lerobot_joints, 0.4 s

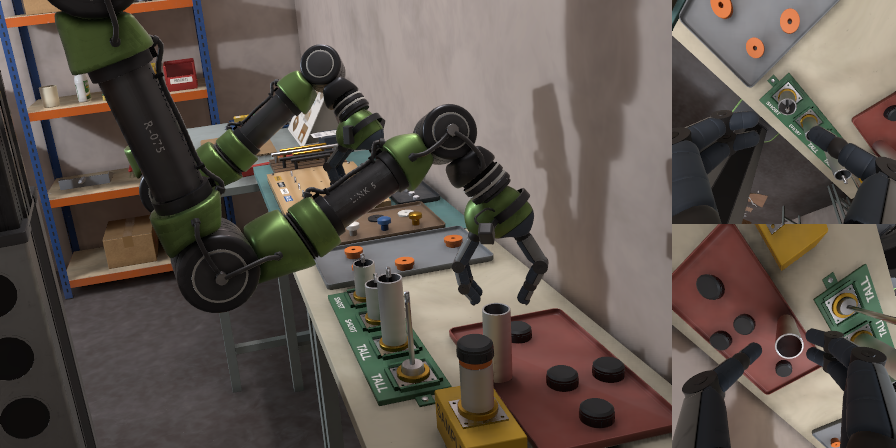R joints 0 6 109 -22 -83 -148, 537 -264 987, -3 1 -100, -80 60 2, 48, tips 0 -34 145, 12 32 146, -12 32 146. L joints -7 5 121 28 -97 145, 481 117 1043, -4 0 -100, 59 -81 -2, 48, tips 0 33 130, 12 -32 130, -12 -32 131. Torso joints 729. Base. Camera 68 -1099 1439, 27 91 -33, 94 -31 -10
{"right_j1.pos": 0.4, "right_j2.pos": 6.2, "right_j3.pos": 108.9, "right_j4.pos": -22.2, "right_j5.pos": -83.0, "right_j6.pos": -147.6, "right_grip.pos": 38, "right_thumb_x.pos": 0.0, "right_thumb_y.pos": -33.5, "right_thumb_z.pos": 145.3, "right_index_x.pos": 11.5, "right_index_y.pos": 31.8, "right_index_z.pos": 146.4, "right_middle_x.pos": -11.5, "right_middle_y.pos": 32.3, "right_middle_z.pos": 146.5, "left_j1.pos": -7.5, "left_j2.pos": 4.8, "left_j3.pos": 120.8, "left_j4.pos": 28.1, "left_j5.pos": -96.8, "left_j6.pos": 145.0, "left_grip.pos": 38, "left_thumb_x.pos": 0.0, "left_thumb_y.pos": 33.4, "left_thumb_z.pos": 129.8, "left_index_x.pos": 11.5, "left_index_y.pos": -32.3, "left_index_z.pos": 130.2, "left_middle_x.pos": -11.5, "left_middle_y.pos": -31.8, "left_middle_z.pos": 130.9, "t1.pos": 729.0, "forward.pos": 0.0, "left.pos": 0.0, "turn_left.pos": 0.0}

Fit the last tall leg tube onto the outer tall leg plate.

{"right_j1.pos": -1.4, "right_j2.pos": 6.2, "right_j3.pos": 107.9, "right_j4.pos": -21.5, "right_j5.pos": -82.1, "right_j6.pos": -147.9, "right_grip.pos": 39, "right_thumb_x.pos": 0.0, "right_thumb_y.pos": -33.8, "right_thumb_z.pos": 145.3, "right_index_x.pos": 11.5, "right_index_y.pos": 31.5, "right_index_z.pos": 146.4, "right_middle_x.pos": -11.5, "right_middle_y.pos": 31.8, "right_middle_z.pos": 146.5, "left_j1.pos": -5.8, "left_j2.pos": 4.0, "left_j3.pos": 121.9, "left_j4.pos": 26.7, "left_j5.pos": -95.9, "left_j6.pos": 144.0, "left_grip.pos": 38, "left_thumb_x.pos": 0.0, "left_thumb_y.pos": 33.2, "left_thumb_z.pos": 129.7, "left_index_x.pos": 11.5, "left_index_y.pos": -32.4, "left_index_z.pos": 130.1, "left_middle_x.pos": -11.5, "left_middle_y.pos": -31.4, "left_middle_z.pos": 130.5, "t1.pos": 729.0, "forward.pos": 0.0, "left.pos": 0.0, "turn_left.pos": 0.0}
